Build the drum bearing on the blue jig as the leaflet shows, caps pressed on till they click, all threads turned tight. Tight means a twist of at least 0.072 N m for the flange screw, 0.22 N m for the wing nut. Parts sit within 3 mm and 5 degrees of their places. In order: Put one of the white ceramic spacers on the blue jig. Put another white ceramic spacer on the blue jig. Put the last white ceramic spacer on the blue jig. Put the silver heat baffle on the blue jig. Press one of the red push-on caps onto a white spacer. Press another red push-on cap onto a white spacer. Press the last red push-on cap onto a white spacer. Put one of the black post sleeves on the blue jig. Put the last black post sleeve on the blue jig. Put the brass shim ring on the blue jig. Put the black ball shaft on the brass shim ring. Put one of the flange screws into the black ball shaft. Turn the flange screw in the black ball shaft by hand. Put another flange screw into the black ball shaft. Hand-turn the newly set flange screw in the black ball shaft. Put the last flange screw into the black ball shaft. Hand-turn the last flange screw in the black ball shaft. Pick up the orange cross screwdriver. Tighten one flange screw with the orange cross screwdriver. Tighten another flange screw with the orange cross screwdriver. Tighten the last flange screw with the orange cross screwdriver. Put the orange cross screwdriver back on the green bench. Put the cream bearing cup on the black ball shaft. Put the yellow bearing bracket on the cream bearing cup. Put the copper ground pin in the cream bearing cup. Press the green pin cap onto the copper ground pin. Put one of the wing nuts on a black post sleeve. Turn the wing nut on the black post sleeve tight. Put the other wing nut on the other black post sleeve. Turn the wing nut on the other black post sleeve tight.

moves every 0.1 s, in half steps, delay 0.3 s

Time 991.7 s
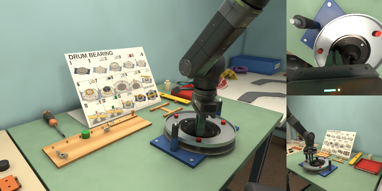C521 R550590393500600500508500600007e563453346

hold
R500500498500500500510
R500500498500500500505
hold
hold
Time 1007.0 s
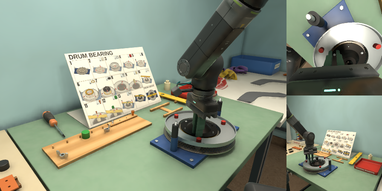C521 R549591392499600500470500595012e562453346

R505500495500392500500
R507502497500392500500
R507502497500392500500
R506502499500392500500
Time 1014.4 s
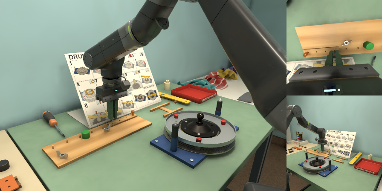C521 R476589421500600500429500429007e525479361

R613454483500414498500
R618464482500410498500
R620472482500408498500
R621478483500408498500
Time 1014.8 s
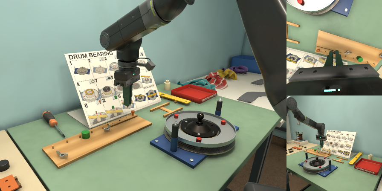C521 R493575419499600500467500405007e539466355

R623484483500406498500
R623490483500406500500
R623498483500406500500
R621508483500406498500
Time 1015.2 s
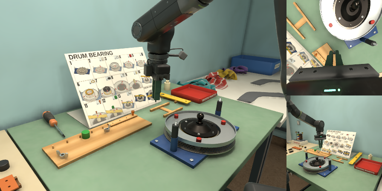C521 R519568415500600500535500406007e555456348

R620522482500408498500
R613536485500412498500
R592554487500428498500
R567566490500448498500
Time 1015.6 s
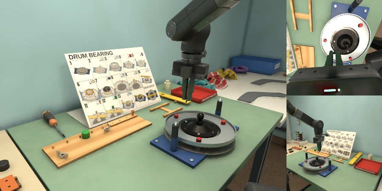C521 R545568412499600500588501452007e568451343

R536560495500472498500
R513546496500490500500
R500530498
R500518498502500500500
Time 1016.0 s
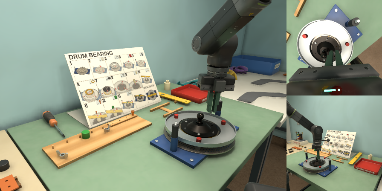C521 R566579409500600500600500505007e573451348

hold
hold
hold
hold
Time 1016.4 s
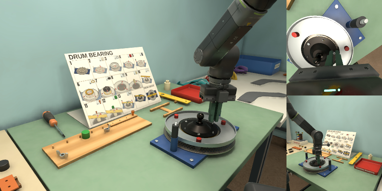C521 R567587409500600500600500509007e571454353

hold
R498500500
hold
R498500498
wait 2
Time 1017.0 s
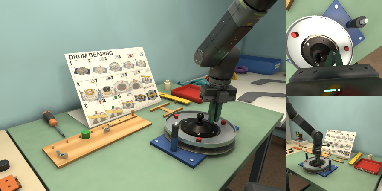C521 R567587409500600500600500509007e571454354

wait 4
R500502498
R500504498
R498506498
R498508498
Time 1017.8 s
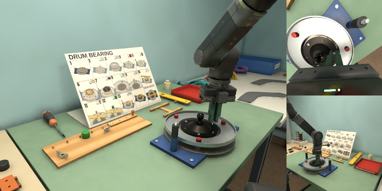C521 R567587409500600500600500509007e571454354

R500510498
R500508498
R500508498
R500506498
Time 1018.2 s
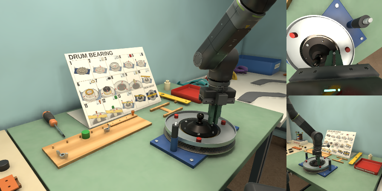C521 R567589409500600500600500509007e570455355

R500498498
hold
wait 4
R500500498500548500500
R500500498500598500500
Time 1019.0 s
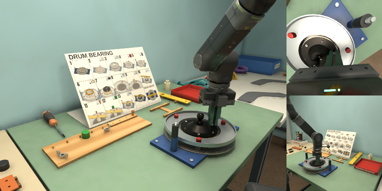C521 R567590409500600500600500509007e570455356

R500500498500614498500
R500500498500616498500
R500500498500616500500
R500500498500616500500
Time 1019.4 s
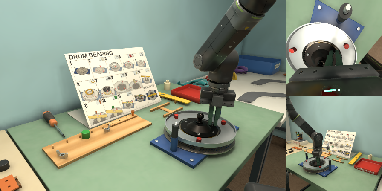C521 R567590409500600500593500463007e570455356

R500500498500616500500
R500500498500616500500
R500500498500616500500
R500500498500616500500
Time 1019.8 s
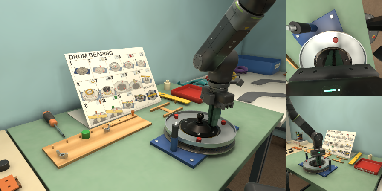C521 R567590409500600500530500405007e570455356

R500500498500618500500
R500500498500618500500
R500500498500616500500
R500500498500616500500
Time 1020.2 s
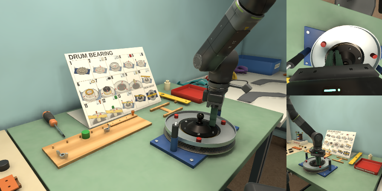C521 R567590409500600500446500416007e570455356

R500500498500616500500
R500500498500616500500
R500500498500616500500
R500500498500616500500
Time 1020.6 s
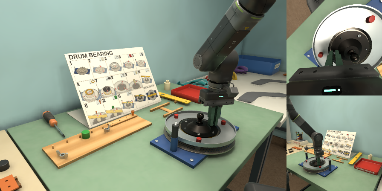C521 R567590409500600500401500489007e570455356

R500500498500616500500
R500500498500616500500
R500500498500616500500
R500500498500616500500
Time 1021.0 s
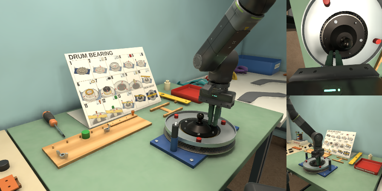C521 R567590409500600500429500570007e570455356

R500500498500616500500
R500500498500616500500
R500500498500616500500
R500500498500608500510
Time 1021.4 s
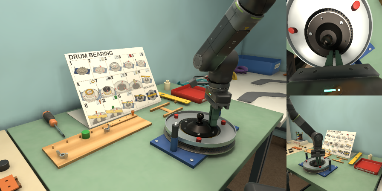C521 R567590409500600500509500600007e570455356

R500500498500568498505
R500500498500524498500
hold
hold
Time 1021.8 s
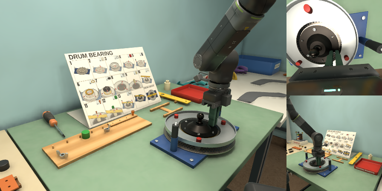C521 R567590409500600500578501562007e570455356

hold
R498502498500492500500
R498500498500450500500
R499496496500406500500
R499496496500386500500
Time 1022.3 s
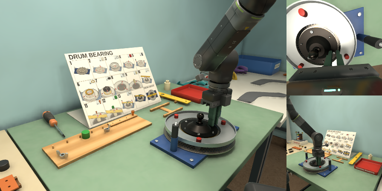C521 R567590409500600500581500558012e570455356

R498498498500382500500
R500500500500382500500
R500498500500384500500
R500498498500384500500
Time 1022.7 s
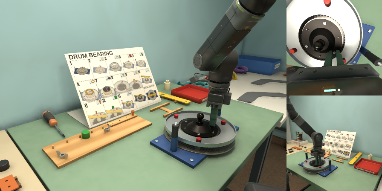C521 R567590409500600500535500594012e570455356

R500498498500384500500
R500500498500384500500
R498500498500384500500
R498498498500382500500
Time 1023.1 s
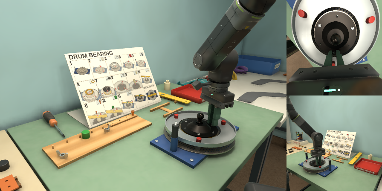C521 R567590409500600500450500586012e570455356

R501498496498382500500
R500500498500384500500
R500500500500384500500
R500498498500384500500
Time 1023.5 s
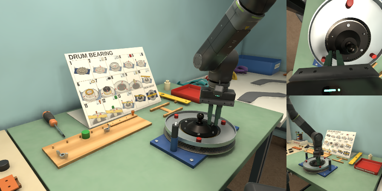C521 R567590409500600500401500515012e570455356

R500498498500384500500
R500500498500384500500
R498500498500384500500
R498498498500384500500
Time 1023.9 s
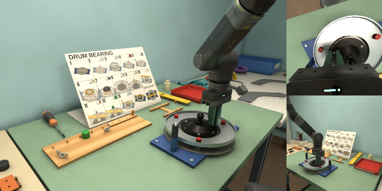C521 R567590409500600500425500433012e570455356

R500498498502382500500
R500500498502382500500
R500502498500384500500
R500502498500384500500
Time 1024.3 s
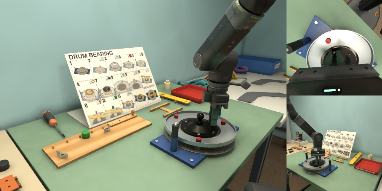C521 R567590409500600500504500400012e570455356

R500500498500384500500
R500500498500384500500
R499500494500392500487
R499500496500432500500
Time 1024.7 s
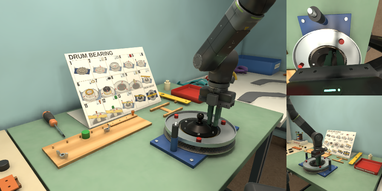C521 R567590409500600500580500440012e570455356

R500500498500476500500
R500500498
R500500498500508500500
R500500498500550500500
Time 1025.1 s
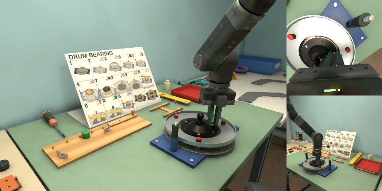C521 R567590409500600500600500509008e570455356

R500500498500594500500
R500500498500614500500
R500500498500616500500
R500500498500616500500
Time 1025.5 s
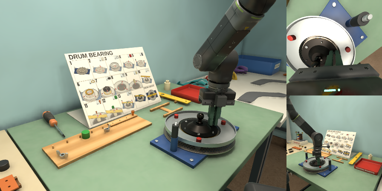C521 R567590409500600500600500495007e570455356

R500500498500618500500
R500500498500618500500
R500500498500616500500
R500500498500616500500
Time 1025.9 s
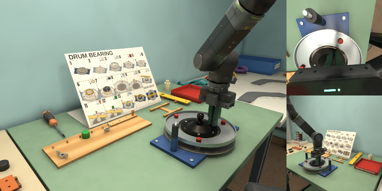C521 R567590409500600500560500420007e570455356

R500500498498618500500
R500500498498618500500
R500500498500616500500
R500500498500616500500
